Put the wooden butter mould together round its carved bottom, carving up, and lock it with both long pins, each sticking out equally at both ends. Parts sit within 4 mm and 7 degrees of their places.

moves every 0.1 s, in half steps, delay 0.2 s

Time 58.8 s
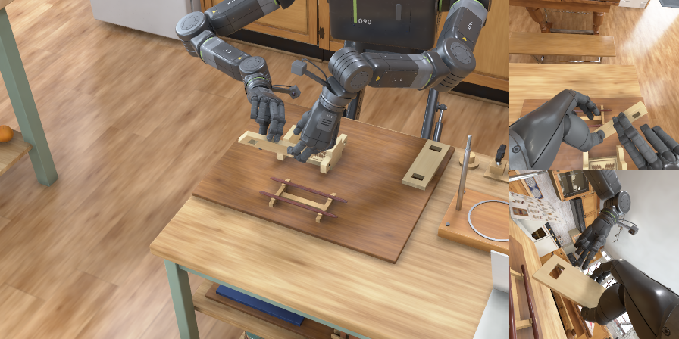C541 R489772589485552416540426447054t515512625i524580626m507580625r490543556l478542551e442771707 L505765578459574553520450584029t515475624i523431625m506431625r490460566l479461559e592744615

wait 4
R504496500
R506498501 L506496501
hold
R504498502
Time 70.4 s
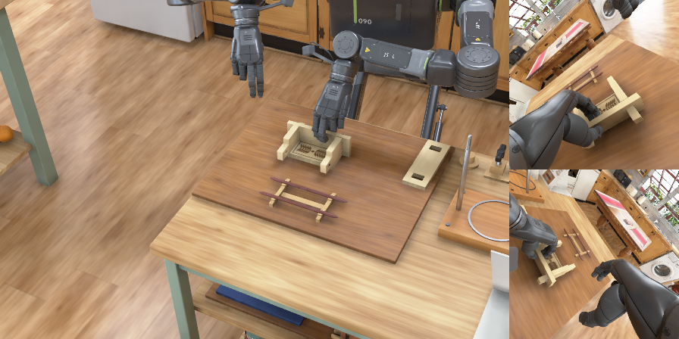C541 R482766639500600500502500400072t515503624i524590625m506590626r490540566l479539560e434742721 L523796623496600500544502590013t515466624i523439625m506439625r490457556l478458551e608747610

hold
Lt500501500r500500504l500500503
Lr500500502l500500502
Lr500500502l500500502
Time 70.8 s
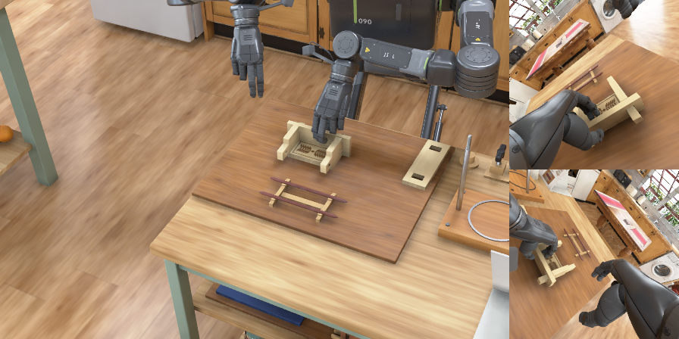C541 R482766639500600500502500400072t515503624i524590625m506590626r490540566l479539560e434742721 L523796623496600500544502590024t515473624i523433625m506433625r490459563l479461557e608747610

hold
Lr500500502
L504494502e498490499
L503480503
L504464502500502500500t500504500i500496500m500496500
L515452496500512500500t500509500i500491500m500491500
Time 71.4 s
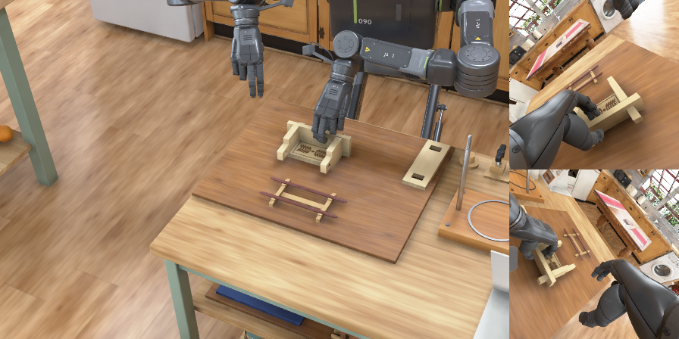C541 R482766639500600500502500400072t515503624i524590625m506590626r490540566l479539560e434742721 L523796623496600500544502590025t515473624i523433625m506433625r490459566l478460559e608746610

L529456489500522500500t500514500i500486500m500486500
L543472482498532499500t500517500i500483500m500484500
L548490480498538499500t501518500i500483500m500483500
L550500480500540500500
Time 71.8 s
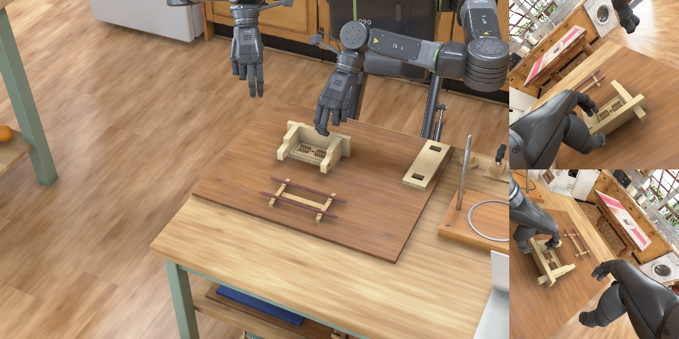C541 R482766639500600500502500400072t515503624i524590625m506590626r490540566l479539560e434743721 L527788622496600500553502585047t514484624i524422625m506422625r490459566l478460559e613742610

L550502480500540500500e592502505
L551500479500540500500t500502500e589498511
L551500479500540500500
L553502479500540500500
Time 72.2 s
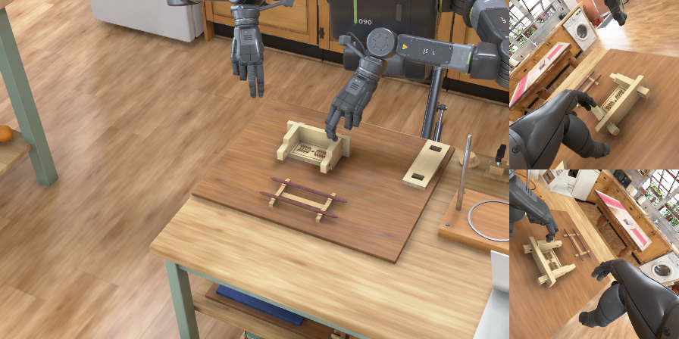C541 R482766639500600500502500400072t515503624i524590625m506590626r490540566l479539560e434743721 L535788618497600500572502570075t515498624i524408625m506408625r490459566l478460559e630742609

L553502479498540499500
L551500479498540499500
L549500478500540500500
L550500480500540500500
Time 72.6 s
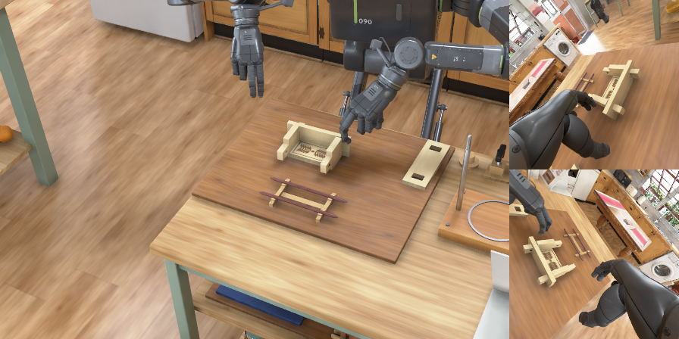C541 R482766639500600500502500400072t515503624i524590625m506590626r490540566l479539560e434742721 L546789613498600500590502544076t515499624i524408625m506408625r490459566l478460559e646743613

L550500480498542499500
L551500479498542499500
L551502479499540497500
L551502479499540497500
